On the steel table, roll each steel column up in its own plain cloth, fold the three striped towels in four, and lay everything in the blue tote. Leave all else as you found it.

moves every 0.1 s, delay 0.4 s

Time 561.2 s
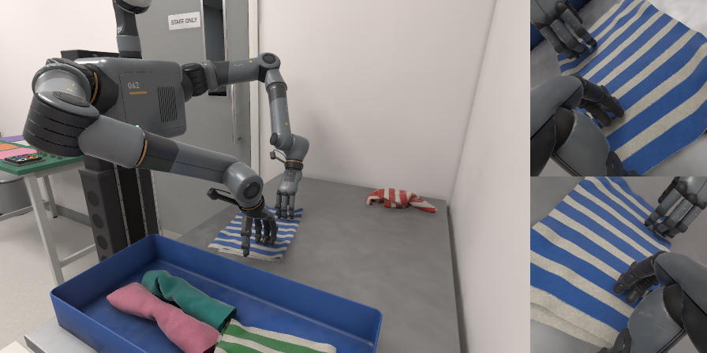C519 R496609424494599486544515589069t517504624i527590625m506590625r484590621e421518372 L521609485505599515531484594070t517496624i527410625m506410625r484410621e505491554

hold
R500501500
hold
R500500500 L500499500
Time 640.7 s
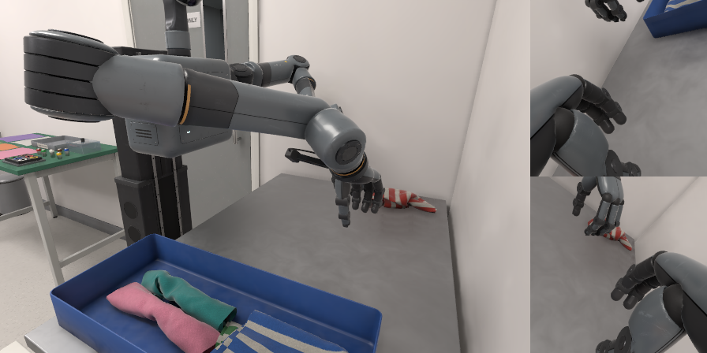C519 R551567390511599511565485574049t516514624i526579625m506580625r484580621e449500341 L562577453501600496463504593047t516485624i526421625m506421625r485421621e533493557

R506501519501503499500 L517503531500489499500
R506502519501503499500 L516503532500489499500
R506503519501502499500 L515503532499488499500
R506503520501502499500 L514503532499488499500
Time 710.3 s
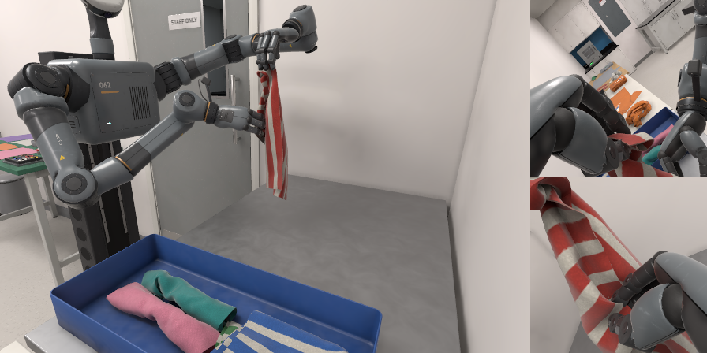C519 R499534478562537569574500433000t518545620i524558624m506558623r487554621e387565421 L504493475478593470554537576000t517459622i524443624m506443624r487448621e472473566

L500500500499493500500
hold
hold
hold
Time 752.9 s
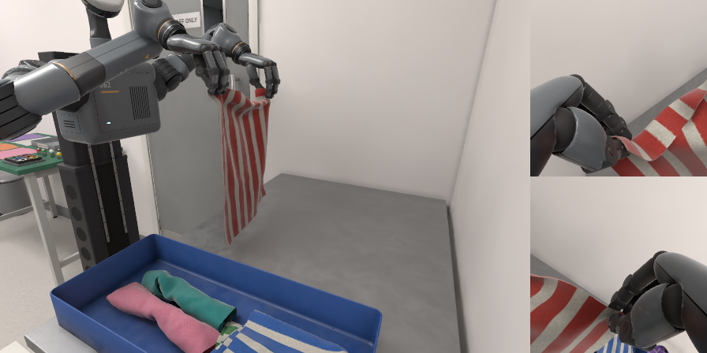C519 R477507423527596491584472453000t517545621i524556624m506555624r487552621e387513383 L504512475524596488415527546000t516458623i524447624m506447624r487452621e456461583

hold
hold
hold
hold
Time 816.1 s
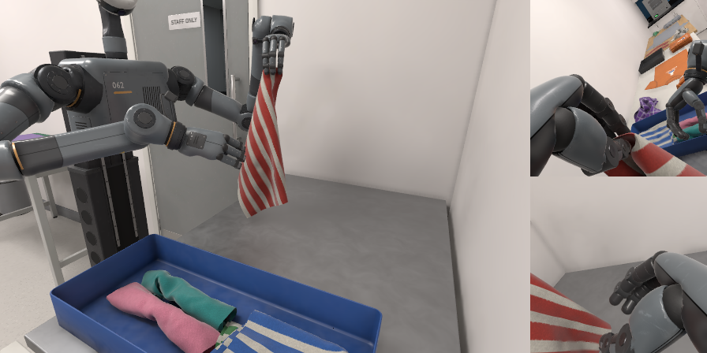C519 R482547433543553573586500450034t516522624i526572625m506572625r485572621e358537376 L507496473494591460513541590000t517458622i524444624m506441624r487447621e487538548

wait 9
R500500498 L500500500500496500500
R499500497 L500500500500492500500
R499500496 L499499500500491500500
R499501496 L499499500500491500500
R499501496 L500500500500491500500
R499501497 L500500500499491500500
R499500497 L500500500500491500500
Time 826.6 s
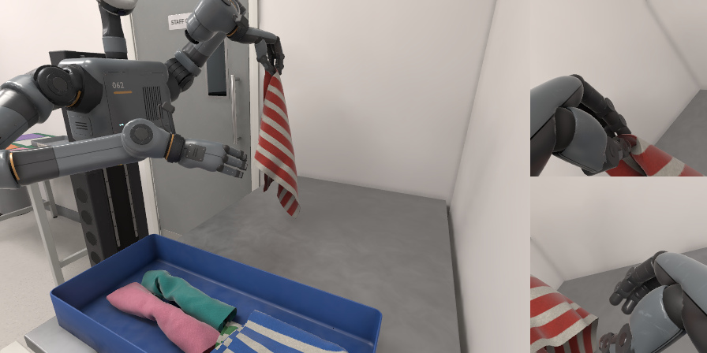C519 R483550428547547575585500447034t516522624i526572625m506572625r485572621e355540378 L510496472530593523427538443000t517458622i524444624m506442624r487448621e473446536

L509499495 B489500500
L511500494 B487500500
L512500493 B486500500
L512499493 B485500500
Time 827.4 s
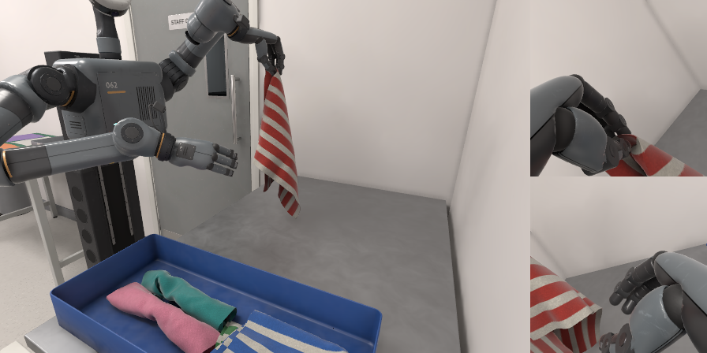C519 R476550432547547575585500447034t516522624i526572625m506572625r485572621e347540383 L510496472530593523427538443000t517458622i524444624m506442624r487448621e466448536

L512501493 B486500500
L511500494e499501493 B487500500
L508499495 B489500500
L506499496 B492500500
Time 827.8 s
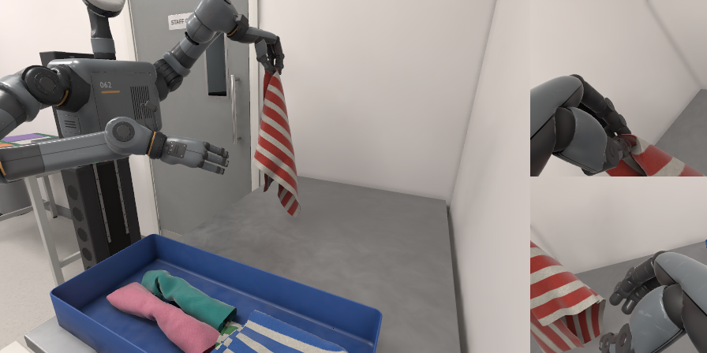C519 R470550435547547575585500447034t516522624i526572625m506572625r485572621e343540385 L510496472530593523427538443000t517458622i524444624m506442624r487448621e463449536

L506500497 B494500500
L505501498 B496500500
hold
hold
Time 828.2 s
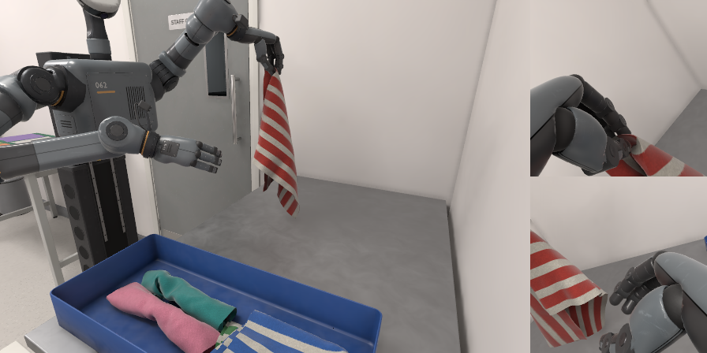C519 R466550437547547575585500447034t516522624i526572625m506572625r485572621e338541388 L510496472530593523427538443000t517458622i524444624m506442624r487448621e458450536

hold
hold
hold
hold
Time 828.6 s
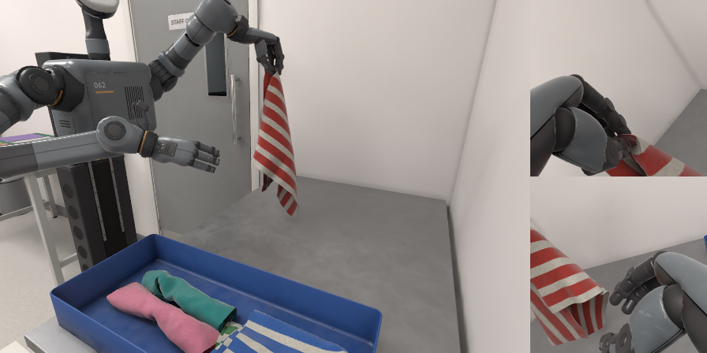C519 R465550438547547575585500447034t516522624i526572625m506572625r485572621e336541389 L510496472530593523427538443000t517458622i524444624m506442624r487448621e457451536

R500500499 L500499501500504500500
R500500497500499500500 L499499501500508500500e496494510
R500500496 L499499501500509500500e493491511
R499500496500499500500 L498499501500509500500
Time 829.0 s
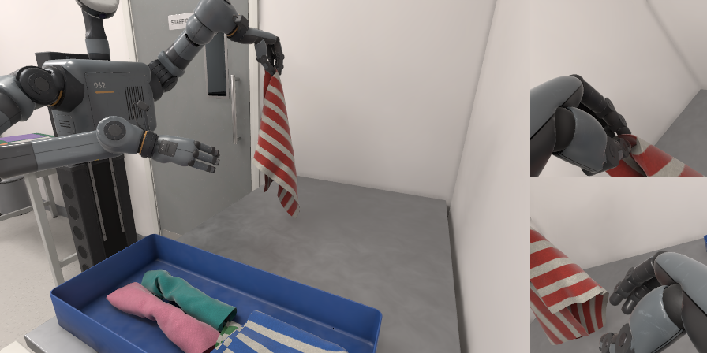C519 R465550438547547575585500447034t516522624i526572625m506572625r485572621e336541389 L510496472530593523427538443000t517458622i524444624m506442624r487448621e457451536

R499500496500499500500 L498500501500509500500e497495513
R500500496500499500500 L499500501500509501500
R501500496500499500500 L499499501500509501500
R501500496500499500500 L499499501499510500500
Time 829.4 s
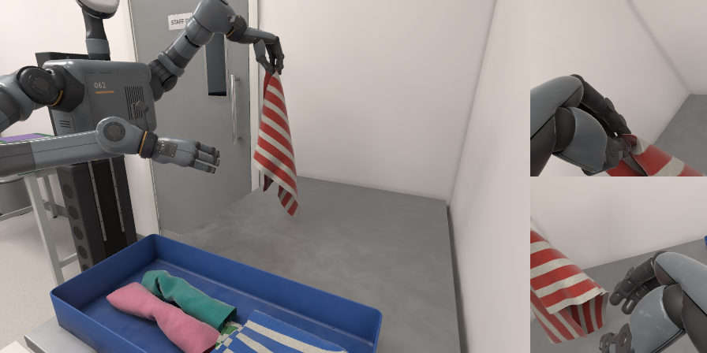C519 R465550437546547575585500448034t516522624i526572625m506572625r485572621e336539388 L510496472533592520421538452000t517458622i524444624m506442624r487448621e455449539

R501500497500498500500 L498500501499512500500
R501500497500497500500 L498500501500513500500
R501500496 L498499501500514500500
R502499496500498500500 L498499501500514500500
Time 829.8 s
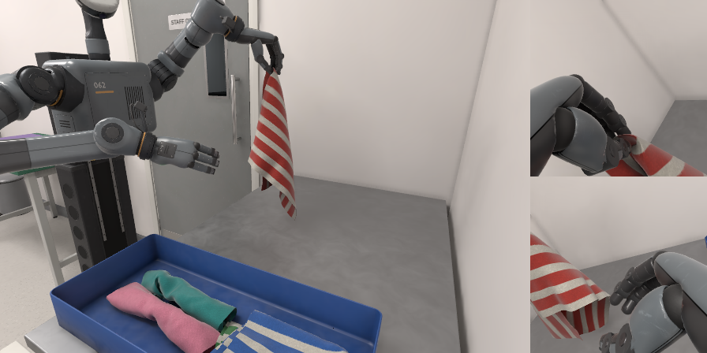C519 R465550435545547576586500449034t516522624i526572625m506572625r485572621e336535386 L509496472535593514414537465000t517458622i524444624m506442624r487448621e455447546

R502500496500497500500 L498499502500514500500
R502500495 L498499502500514500500
R502500495500498500500 L499500501500515500500
R502499496500497500500 L498500501500515500500
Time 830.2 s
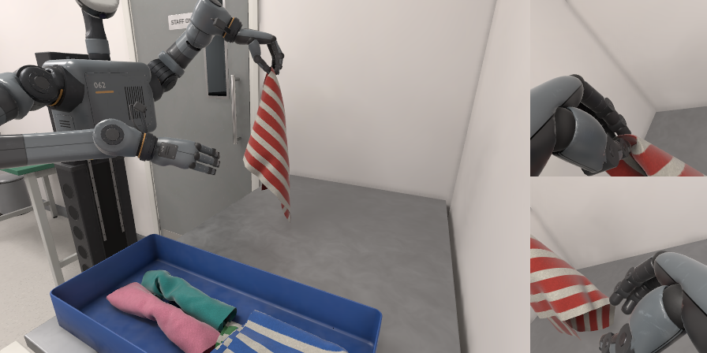C519 R465550433542547578588500452034t516522624i526572625m506572625r485572621e337531384 L509496472537593507409537483000t517458622i524444624m506442624r487448621e455449555

R503499495500497500500 L498499502499514500500
R503500495500498500500 L498499502499514500500
R503499495500498500500 L498499501500514500500
R502499495500498500500 L498499501500514500500
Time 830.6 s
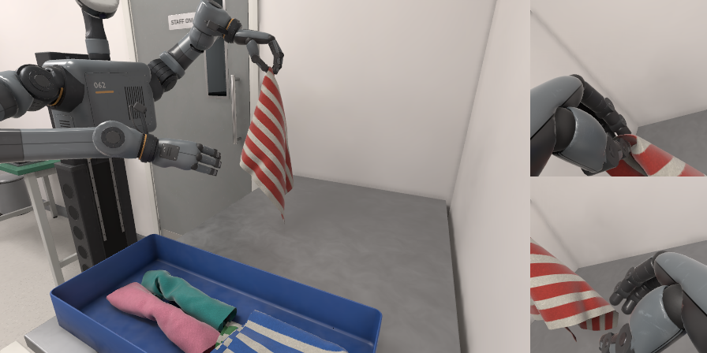C519 R466550431539546579590500456034t516522624i526572625m506572625r485572621e338525382 L508496473538593499407538504000t517458622i524444624m506442624r487448621e455452565

R503499495500497500500 L498500501500515500500
R503500495 L498500501500515500500
R504499495500498500500 L498500501500514500500
R503500495500498500500 L498499501500514500500
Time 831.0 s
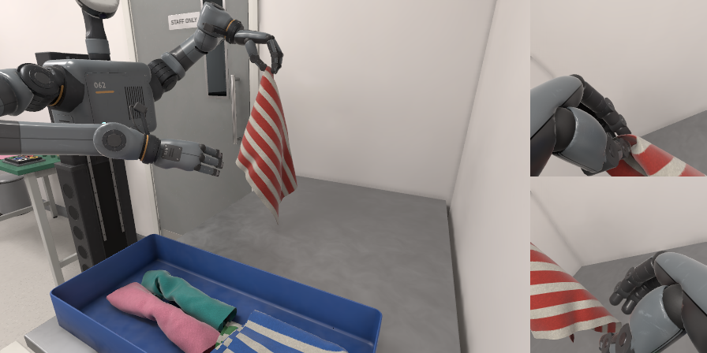C519 R468550429537546581591500459034t516522624i526572625m506572625r485572621e341519380 L507495473537593491410538523000t517458622i524444624m506442624r487448621e455456574

R504499494500498500500 L498499501500515501500
R504500495500497501500 L498500501499514501500
R504499497500497500500 L498499501499514500500m500505498
R504499497500497500500 L498499501500514500500
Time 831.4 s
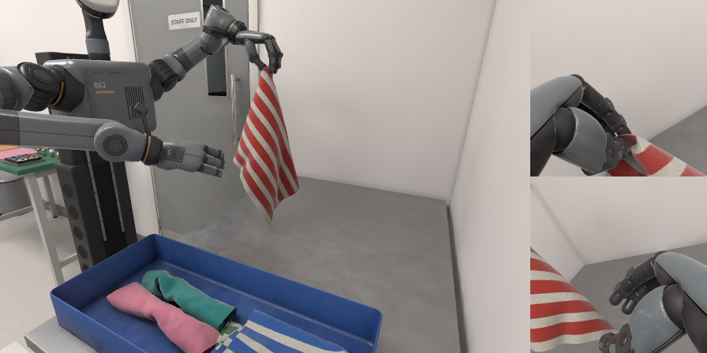C519 R469550427534546582592500461034t516522624i526572625m506572625r485572621e343514379 L506495473534593484416538540000t517458622i524444624m506442624r487448621e454459580

R504499496 L498499501500515500500
R504499496500498500500 L498500501500515500500
R505500496500498500500 L498500501500514500500e495502507
R505500497500497500500 L498500501500514501500
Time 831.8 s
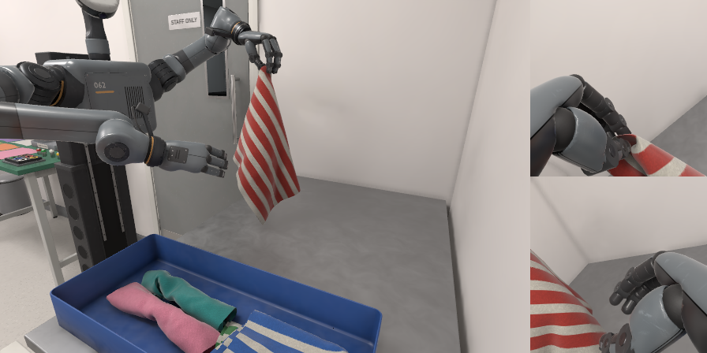C519 R471549425531546583594500465034t516522624i526572625m506572625r485572621e346513379 L505495473529593476428537559000t517458622i524444624m506442624r487448621e452464588

R505500497500497500500 L498500501500514501500
R506500498500497500500 L498500501500515500500
R507499498500497500500 L498499500500515500500
R507499498500497500500 L499499500500515500500
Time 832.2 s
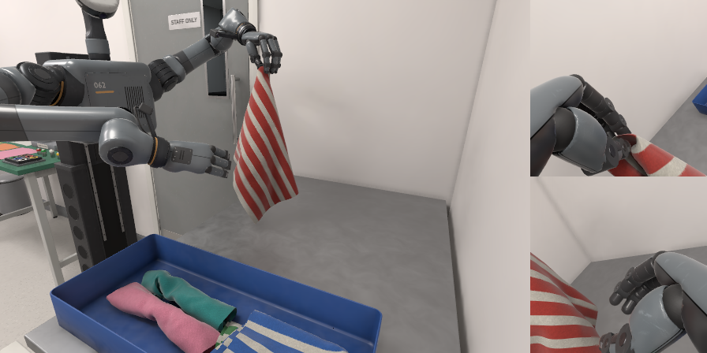C519 R473549423528546584595500468034t516522624i526572625m506572625r485572621e348516379 L504495473523593471443537573000t517458622i524444624m506442624r487448621e450466591

R507499499500497500500 L498500500501515500500
R508500499500497500500 L498500501501515500500
R509500500500497500500 L498500501501515500500
R509500500500497500500 L498500500500515500500
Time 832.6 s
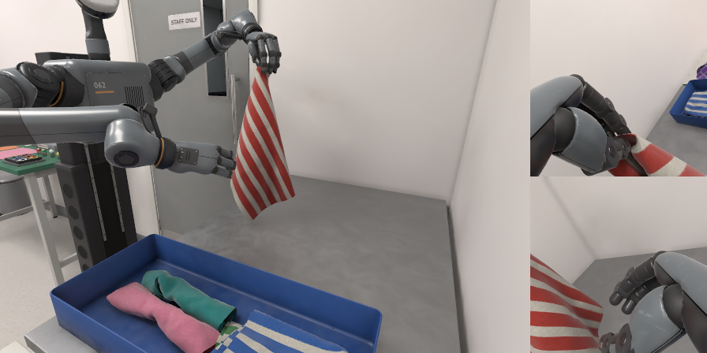C519 R475549423525545586596500472034t516522624i526572625m506572625r485572621e351519379 L503495473517593467458537583000t517458622i524444624m506442624r487448621e450466592

R509500501500497500500 L497500500500515500500
R509500502500497500500 L497500500501515500500
R510499502501497500500 L497499500501515500500e507498490
R510499501501497500500 L497499500501515500500
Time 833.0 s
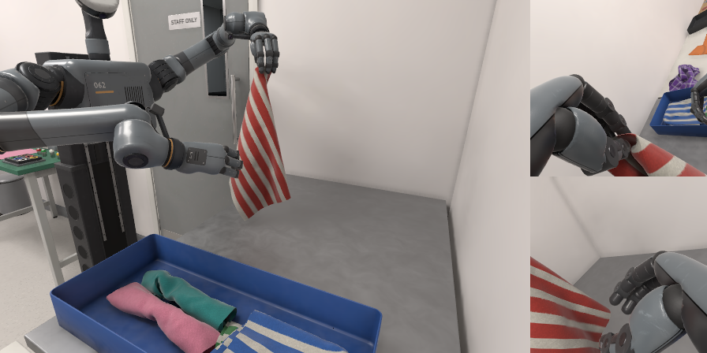C519 R479549422521545587597500477034t516522624i526572625m506572625r485572621e355523380 L502495473509593465478536590000t517458622i524444624m506442624r487448621e451467591

R510500501500497500500 L498499500500515500500
R510500502 L498500500500515500500
R510500503500498500500 L498500500500515500500
R510500504500497500500 L497500500501515501500e513507487
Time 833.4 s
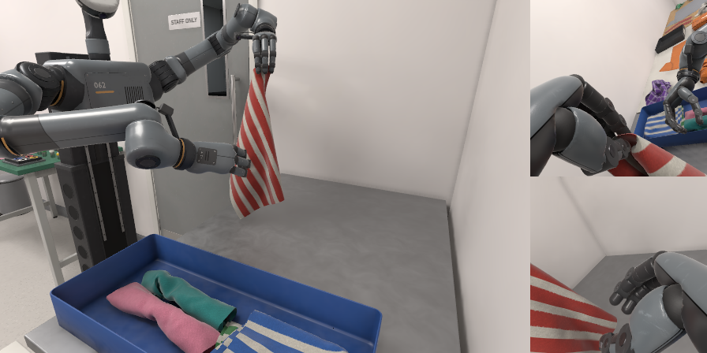C519 R483549423516544588598501482034t516522624i526572625m506572625r485572621e361525382 L500495473501593464498536593000t517458622i524444624m506442624r487448621e454467587

R510499503500497499500 L497500499501515501500
R510500503500497500500 L498500499500514500500e513510486
R510500503500497500500 L498500499500514500500
R510499504500497500500 L498500500501515500500e514512483
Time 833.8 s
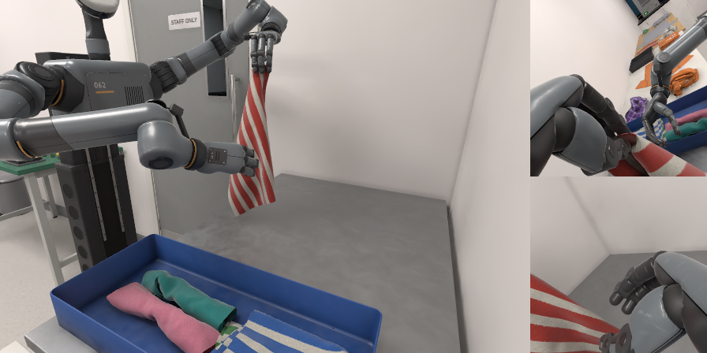C519 R488549424512544589599500486034t516522624i526572625m506572625r485572621e368528384 L499495473492593465522536591000t517458622i524444624m506442624r487448621e460469581

R509500504500497500500 L498499500501515500500
R509500504500497500500 L499501500501515500500e513513481
R508500504500497500500 L498500499500515500500
R508500505500497500500 L499500498500514500500e511513480
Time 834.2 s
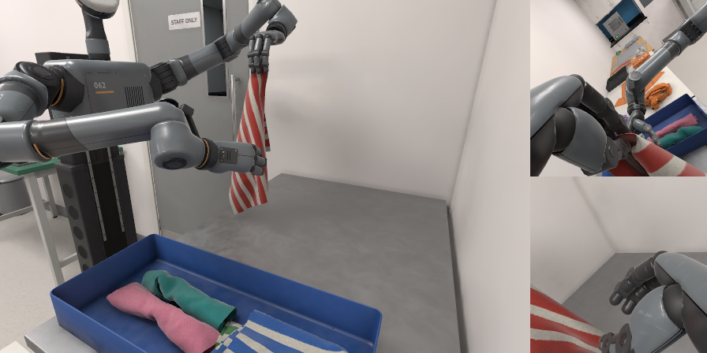C519 R491549426509544589600500490034t516522624i526572625m506572625r485572621e373529385 L498495473486594468539535585000t517458622i524444624m506442624r487448621e464472577

R508500505500497500500 L498499499501512500500
R508500505 L498500500501510500500e507507484
R507500505501498500500 L498499499500508500500
R507500505 L498500499500508500500e505507487
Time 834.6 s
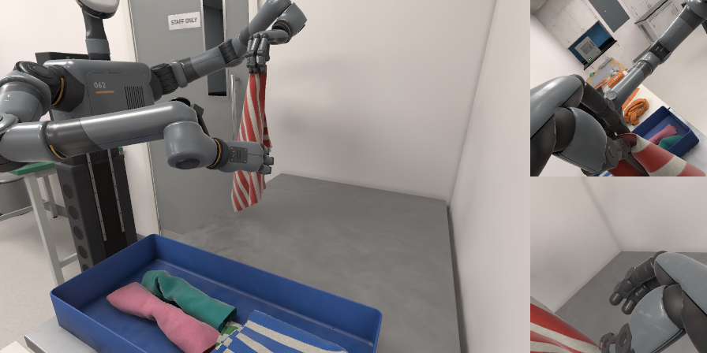C519 R495549427504544590600500495034t516522624i526572625m506572625r485572621e379529388 L497495473479594472557535574000t517458622i524444624m506442624r487448621e469477569

R507500507500498500500 L498500499500508500500
R507502507500498500500 L499500499500508500500
R508502507 L499500499500508500500
R508501507501499500500 L498500499501508500500
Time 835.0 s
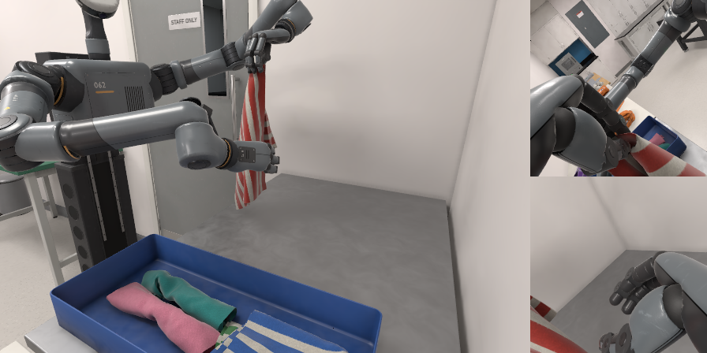C519 R499549430501543590600500499034t516522624i526572625m506572625r485572621e385530391 L496495472475594476569534564000t517458622i524444624m506442624r487448621e473481561

R507501507501498500500 L498500499501508500500
R506501507500498500500 L499499499500508500500
R504500505 L499500500500505500500
L499500500
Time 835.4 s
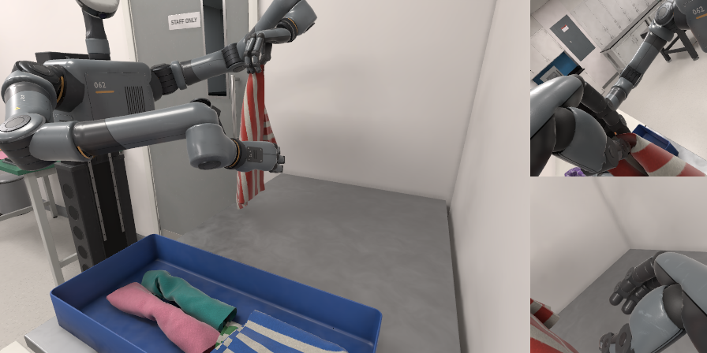C519 R502550433499543590600501501034t516522624i526572625m506572625r485572621e388530393 L496495472473594479575534557000t516458622i524444624m506442624r487448621e474482557

hold
hold
hold
hold
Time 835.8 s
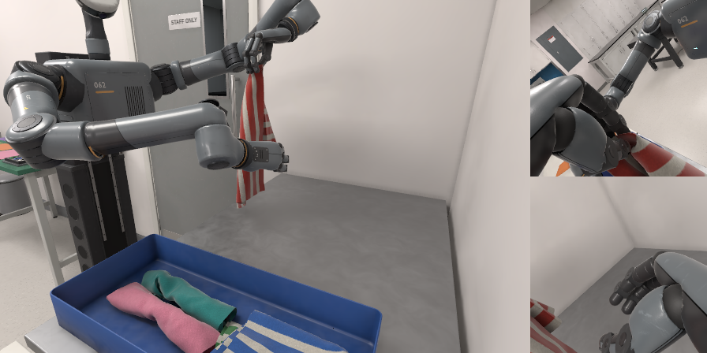C519 R504551435497542591600501503034t516522624i526572625m506572625r485572621e392530396 L495495472471594482580534550000t516458622i524444624m506442624r487448621e475482552

hold
R500500500
hold
hold
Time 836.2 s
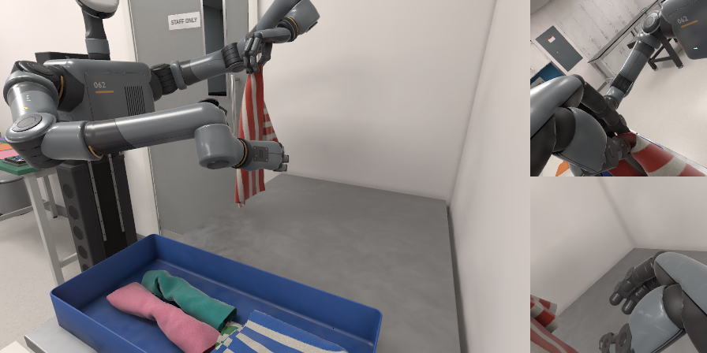C519 R504550435497543590600501503034t516522624i526572625m506572625r485572621e392530396 L495495472471594482580534550000t516458622i524444624m506442624r487448621e475482551

hold
hold
hold
hold
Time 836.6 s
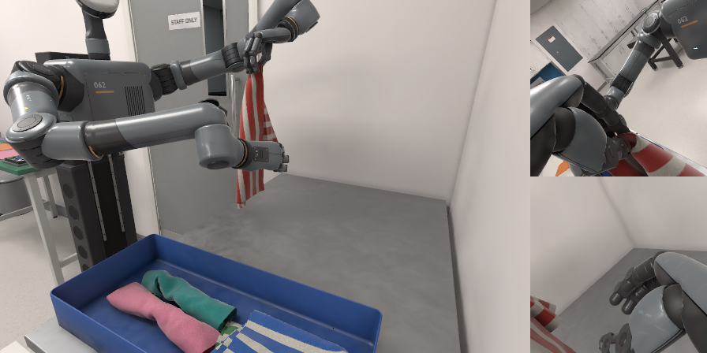C519 R504550435497543590600501503034t516522624i526572625m506572625r485572621e392530396 L495495472471594482580534550000t516458622i524444624m506442624r487448621e475482551

hold
hold
hold
hold
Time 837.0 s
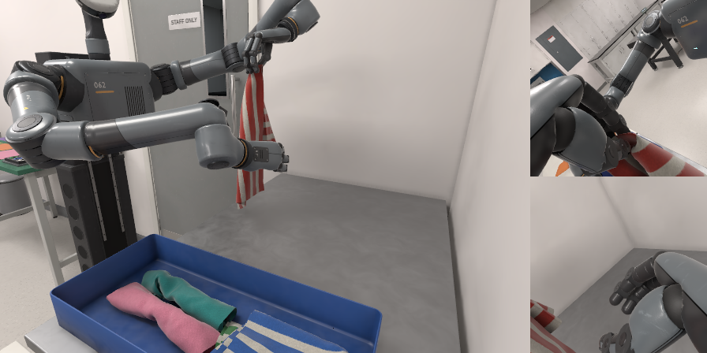C519 R504550435497543590600501503034t516522624i526572625m506572625r485572621e392530396 L495495472471594482580534550000t516458622i524444624m506442624r487448621e475482551

hold
hold
hold
hold
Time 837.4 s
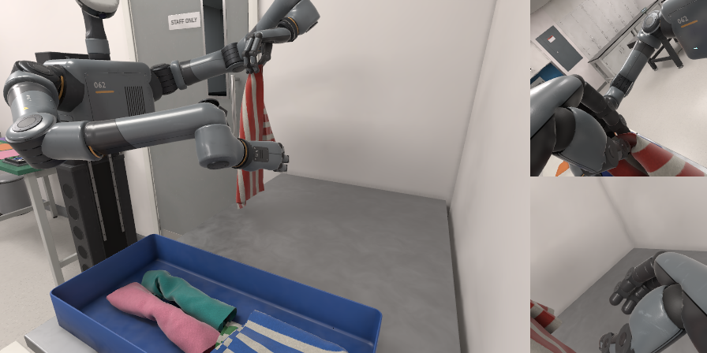C519 R504550435497542590600501503034t516522624i526572625m506572625r485572621e392530396 L495495472471594482580534550000t516458622i524444624m506442624r487448621e475482551

hold
hold
hold
hold
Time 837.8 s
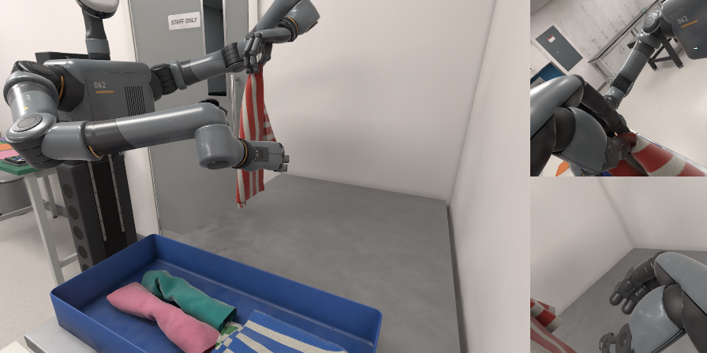C519 R504550435497543590600501503034t516522624i526572625m506572625r485572621e392530396 L495495472471594482580534550000t516458622i524444624m506442624r487448621e475482551

hold
hold
hold
hold
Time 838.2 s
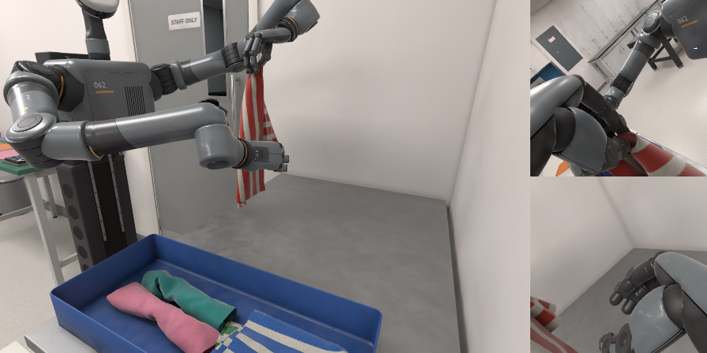C519 R504550435497543590600501503034t516522624i526572625m506572625r485572621e392530396 L495495472471594482580534550000t516458622i524444624m506442624r487448621e475482551

hold
hold
hold
hold
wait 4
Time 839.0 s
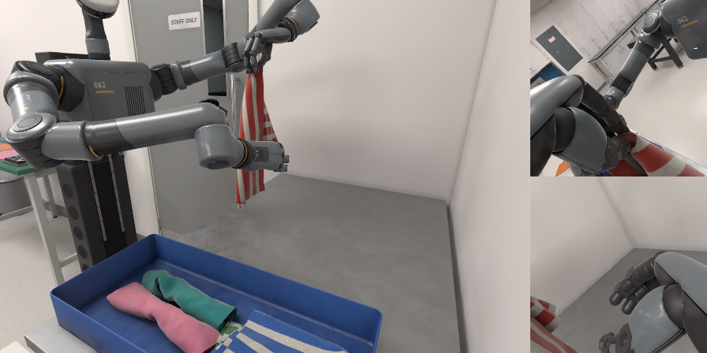C519 R504550435497543590600501503034t516522624i526572625m506572625r485572621e392530396 L495495472471594482580534550000t516458622i524444624m506442624r487448621e475482551

hold
hold
hold
hold
hold
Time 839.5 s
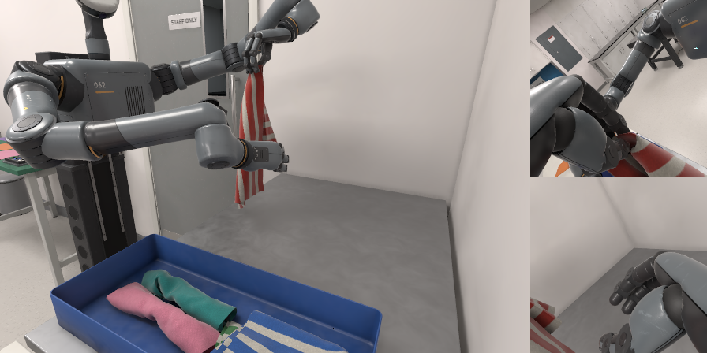C519 R504550435497543590600501503034t516522624i526572625m506572625r485572621e392530396 L495495472471594482580534550000t516458622i524444624m506442624r487448621e475482551

R503496511501498500500i500499500
R506493523502496500500r500499500
R507493528502495500500
R506495527501495500500m500499500
R504495526501496500500e511496507
R503496524502496500500
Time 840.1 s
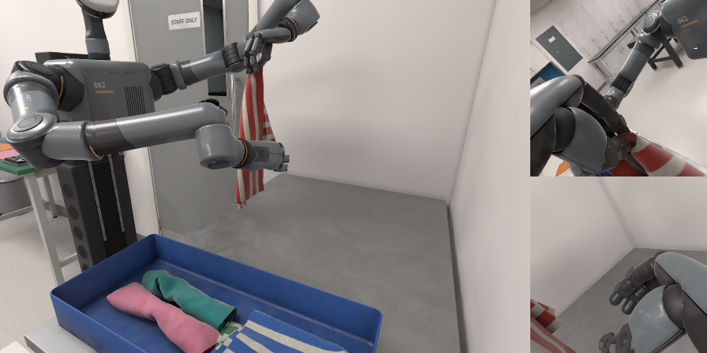C519 R504550437496542591600501504034t516522624i526572625m506572625r485572621e393530396 L495495472471594482580534550000t516458622i524444624m506442624r487448621e475482551

R502497523502495500500
R501498522501496500500
R499500523501498500500
R497502523
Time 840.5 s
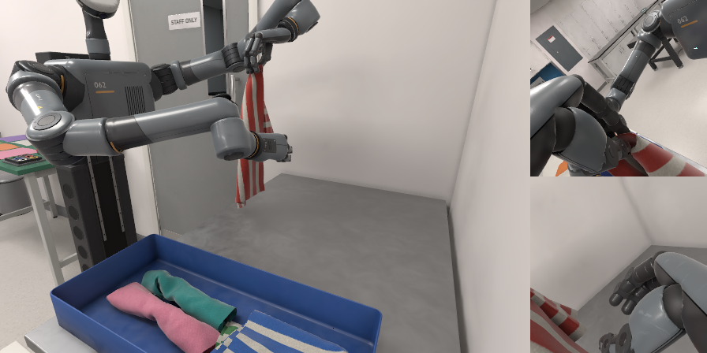C519 R507547450489539591599501512033t516522624i526571625m506571625r485572621e400529401 L495495472471594482580534550000t516458622i524444624m506442624r487448621e475482551

R496503520
R496503517
R497503515
R498501512
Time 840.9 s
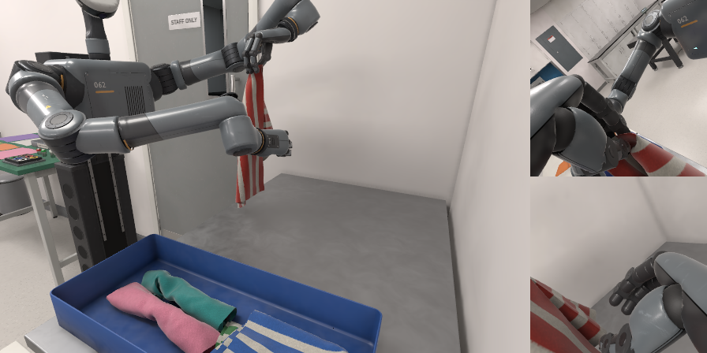C519 R507547460484537591599500517033t516522624i526571625m506571625r485572621e401530404 L495495472471594482580534550000t516458622i524444624m506442624r487448621e475482551

R498500510
R498501508
R498501506
R499501504
